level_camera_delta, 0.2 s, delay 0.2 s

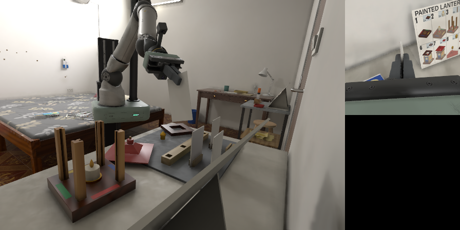R 20 27 489, 50 43 -75, -83 0 -56, 3. Base. Camera 320, 2 25 97, 100 -7 0

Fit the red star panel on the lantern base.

R459495471505535503497 B500500500
